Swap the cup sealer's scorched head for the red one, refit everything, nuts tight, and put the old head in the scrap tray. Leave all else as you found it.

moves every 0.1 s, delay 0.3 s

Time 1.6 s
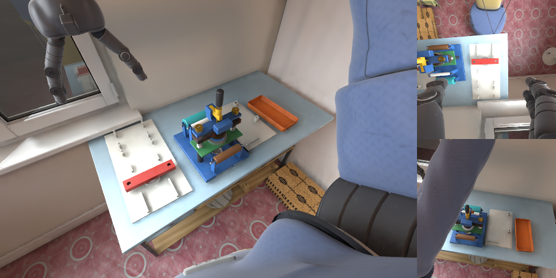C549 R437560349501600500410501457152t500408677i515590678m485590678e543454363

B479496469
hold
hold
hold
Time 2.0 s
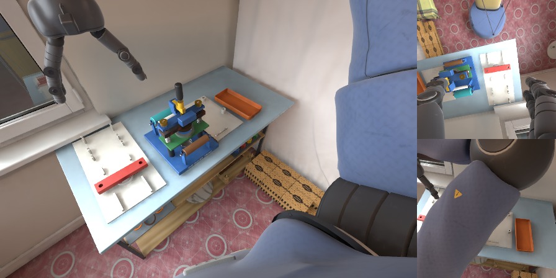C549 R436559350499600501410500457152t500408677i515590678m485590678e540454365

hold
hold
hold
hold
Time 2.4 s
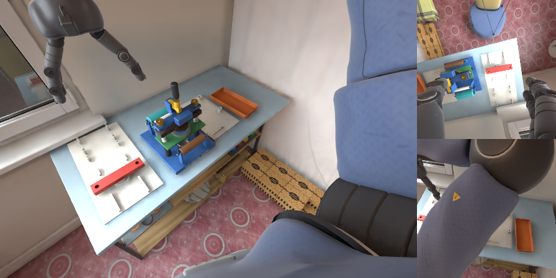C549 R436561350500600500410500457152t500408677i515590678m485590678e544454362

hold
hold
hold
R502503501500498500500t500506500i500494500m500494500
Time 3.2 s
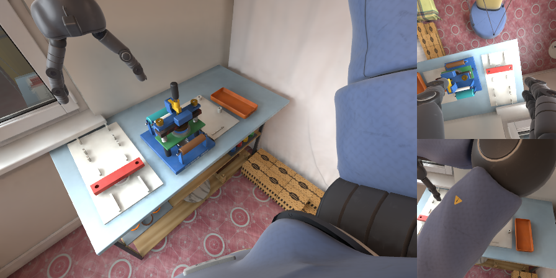C549 R437561351500600500411500455151t500412677i515586679m485586679e545454363

R507521511501483500500t500506500i500489500m500489500e506509508
R508521511501483501500t500506500i500488500m500488500e507508507
R508520511500484500500t500507500i500488500m500488500
R508520512500484500500t500508500i500488500m500488500
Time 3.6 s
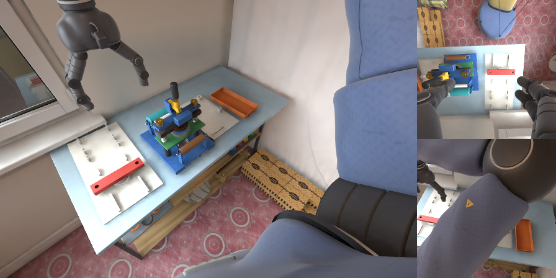C549 R440570356500600500422500437123t500425676i515571678m485571678e546458367

R508521512500484500500t500508500i500488500m500488500
R507521512501484501500t500509500i500488500m500488500
R507520511501484500500t500509500i500488500m500488500
R508520511501484500500t500510500i500488500m500488500e505509506
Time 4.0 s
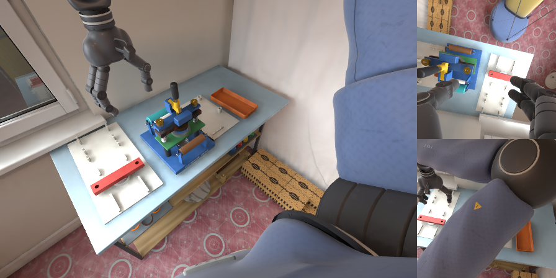C549 R443578361500600500438500421103t500432677i515558678m485558678e549462370

R508520511500484500500t500510500i500488500m500488500e506509506
R508521512500484500500t500510500i500488500m500488500e506510508
R508521512500484500500t500512500i500488500m500488500e505511508
R508521512501483500500t500512500i500495500m500495500e505511508
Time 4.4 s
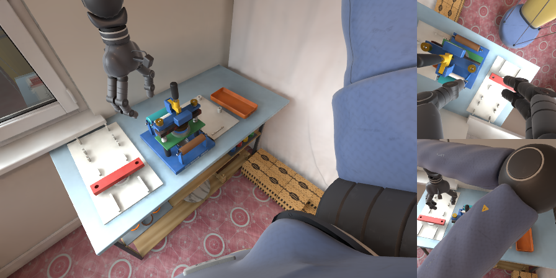C549 R447589367500600500462500408074t500445677i515542678m485542678e551466373

R508520511501484500500t500512500i500495500m500495500e505511508
R507519510500484501500t500512500i500497500m500497500e503511507
R507519510500486500500t500503499
R506515509501491500500t500511496i500489497m500489497
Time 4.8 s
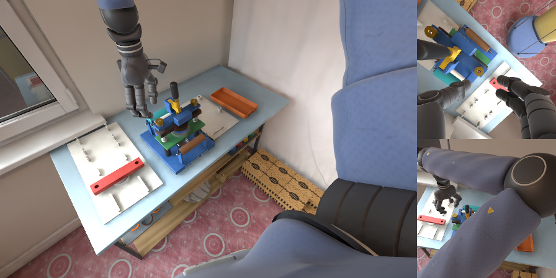C549 R451598373500600500486500401049t500459677i515530678m485530678e552470375

R504511507t500503500i500499500m500499500
R502505502t500512498i500493498m500493498
Rt500499502i500504501m500504501
Rt500499501i500504501m500504501
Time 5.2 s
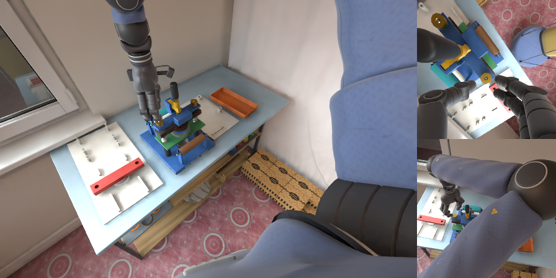C549 R454606377500600500503500400030t500470675i515523677m485523677e553474378

hold
hold
hold
hold
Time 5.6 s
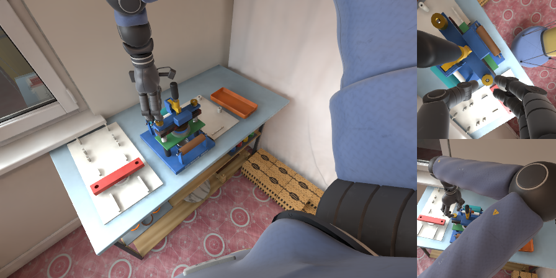C549 R454607378500600500503500400031t500472676i515526678m485526678e554475379

R499497498
hold
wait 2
R500504498
R500509497
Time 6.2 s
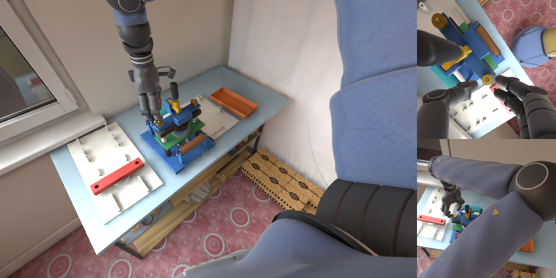C549 R454607378500600500503500400032t500472676i515527678m485527678e554474378

R500515497
R500517498
R500515498
R498511498
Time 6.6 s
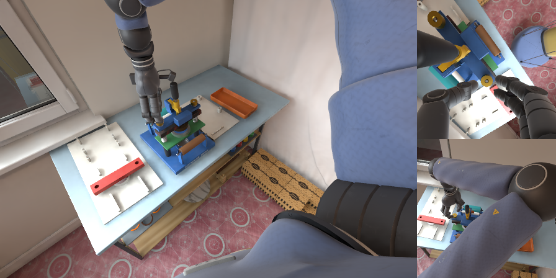C549 R454610377500600500503500400032t500472676i515527678m485527678e553476379

R487505498e488504503
R479500499e481502501
R485499506500500500500e489502501
R500499513e505503502
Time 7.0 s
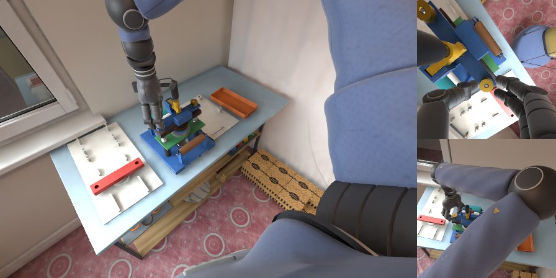C549 R453616377500600500503500400032t500472676i515527678m485527678e551480382

R522499512e525503502
R536499505i500494499e536502501
R530499494i500489498e528501500
R517499485m500492499e513500499
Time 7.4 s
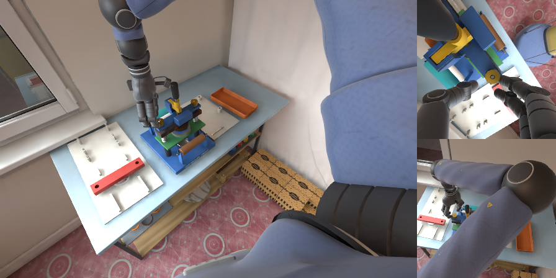C549 R451616381500600500503500400037t500472676i515536679m485527678e547480382

R500500481i500499500m500491499e498500500
R488499480m500496499e487498500
R478498486m500499499
R472498494m500501500
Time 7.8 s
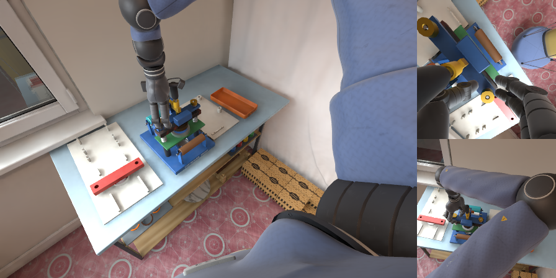C549 R460616377499600500503500400033t500472676i515526678m485528678e557480381

R474500503t500508499
R484499509t500510498
R504498508
R519499504t500501500e521501501
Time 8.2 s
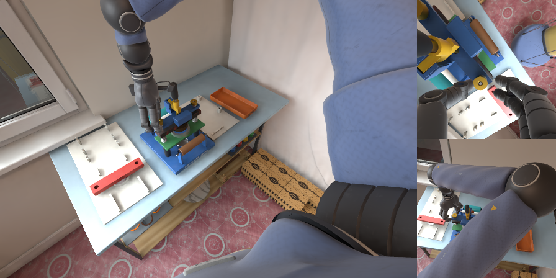C549 R451617374500600500503500400039t500465677i515527678m485526678e549479381

R517499500t500499500
R506498499
Rt500499500
hold
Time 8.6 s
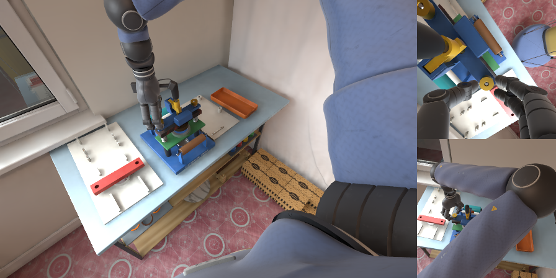C549 R454617377500600500503500400031t500473676i515527678m485527678e550480382

R499499498
R500499495
R498499491
R489499488
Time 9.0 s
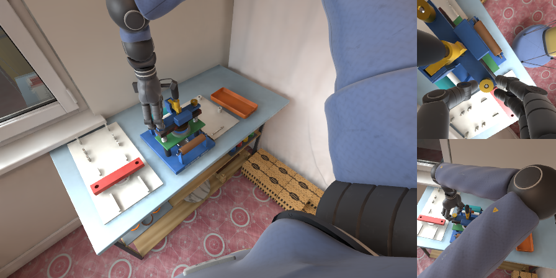C549 R454616377500600500503500400032t500472676i515527678m485527678e551480381

R481499485t500502500
R484499478t500505499
R496499474t500506499e494499499
R512499476t500506499e507498499
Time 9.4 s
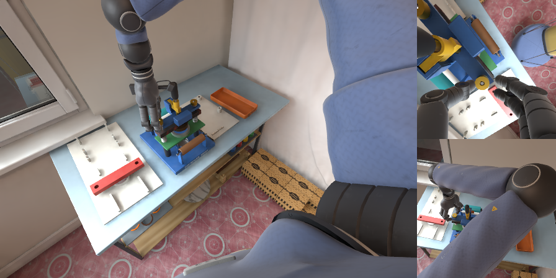C549 R451616374500600500503500400037t500467677i515527678m485527678e549479381

R523499483t500506499
R529500497
R526500511
R514500520t500497501
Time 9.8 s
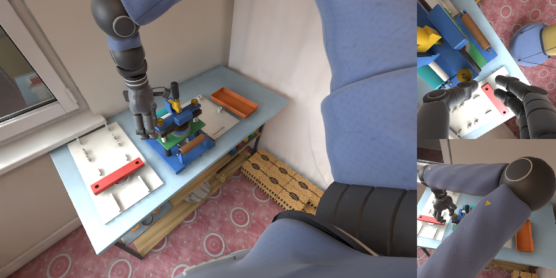C549 R452616365500600501504501400030t500474676i515527678m485527678e546478381

R501500523t500496501e506503502
R486499519t500494502e491501501
R475498513t500492502
R468499500t500495501
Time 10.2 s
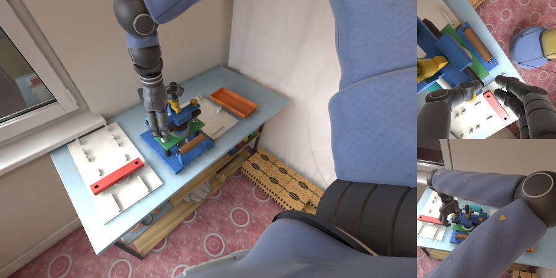C549 R460617370500600500503500400026t500478675i515527678m485527678e555480381

R471500487500499500500t500501500
R484498478t500504499
R498498474t500504499e496498499
R513498478t500504499
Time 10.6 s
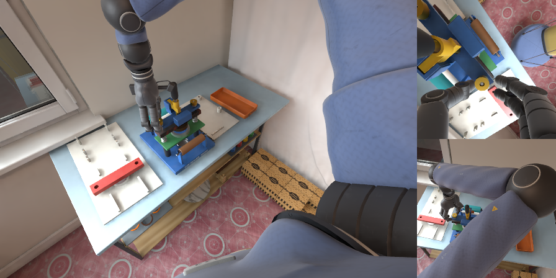C549 R451617374500600500503500400038t500466678i515527678m485527678e549480381

R523499484
R529500498t500502500
R526500511
R515500521t500496501e518504501
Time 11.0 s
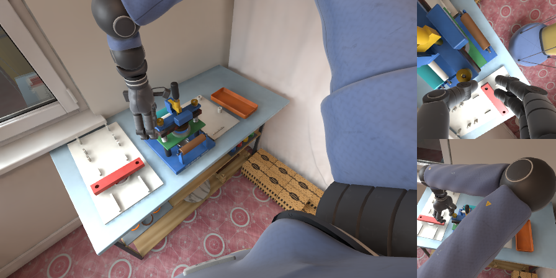C549 R452616365500600500504500400031t500473676i515527678m485527678e547479381

R501500524t500494501e506503501
R486499520t500493501e492503502
R475499512t500493502
R469499500t500496501
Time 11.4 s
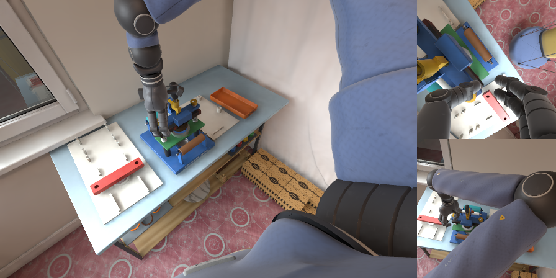C549 R460616370500600500503500400028t500476675i515527678m485527678e555479381

R472499488t500501500
R484498479t500504499
R498498475t500505499
R512499478t500505499e508498499
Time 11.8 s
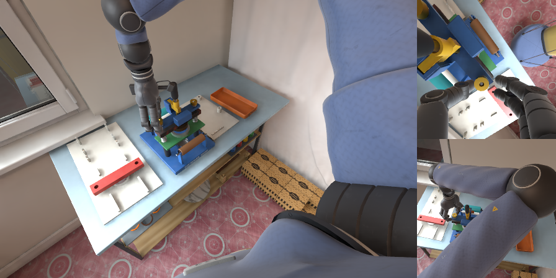C549 R451617374500600500503500400038t500466678i515527678m485527678e549480381

R523500484t500506499
R529500498
R527499511
R515500521t500495501
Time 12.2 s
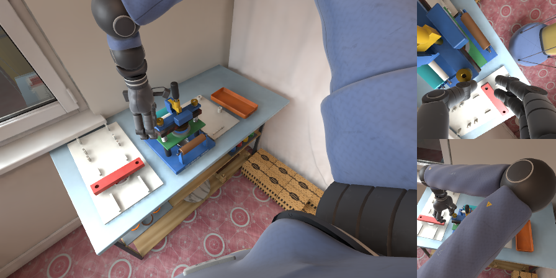C549 R451616365500600500504500400032t500473676i515527678m485527678e547479381

R502500525t500494502e506504502
R486500521t500493502e491502502
R475499513t500492502
R469499500
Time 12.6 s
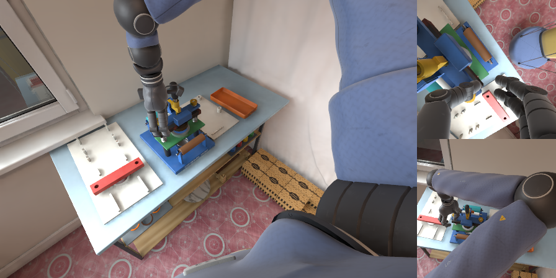C549 R460616369499600500504500400027t500477675i515527678m485527678e556480382

R472499488
R484498479t500504499
R498498475t500505499e495498499
R512498478t500505499e508498499
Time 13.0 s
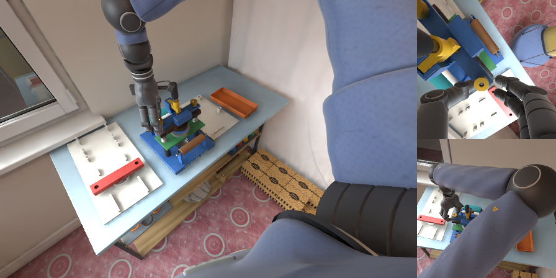C549 R451617374500600500503500400039t500466678i515527678m485527678e549480382

R523499484t500506499e519500500
R529500498t500503499e527503501
R527500512e528505502
R515500521t500495501
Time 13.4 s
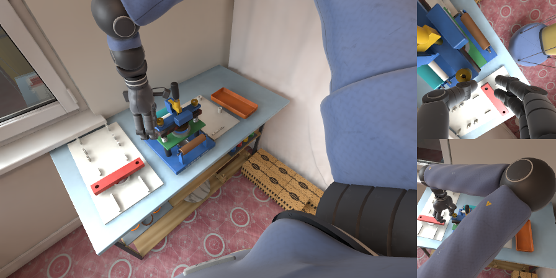C549 R450616366500600500504500400034t500470677i515527678m485527678e546479381

R501500525t500494502
R486499520t500494502
R475499513t500493502
R469499500t500496501e473501501
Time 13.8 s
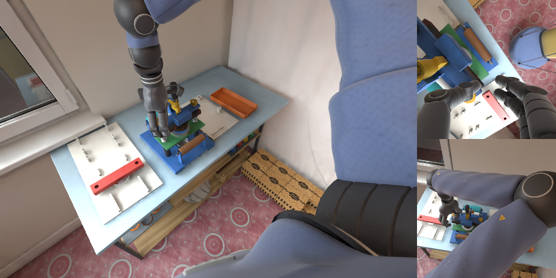C549 R460616370499600500503500400028t500476675i515527678m485527678e556479381

R471499489t500502500e473499500
R483498479
R497498475t500505499
R513499478t500505499
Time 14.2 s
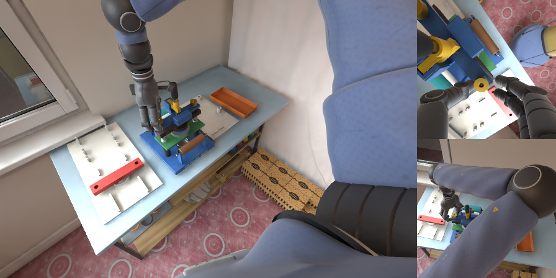C549 R451617374500600500503500400039t500465678i515527678m485527678e549480382

R523499485
R528499499t500502500e526501500
R525500512e527502500
R514500521t500495501
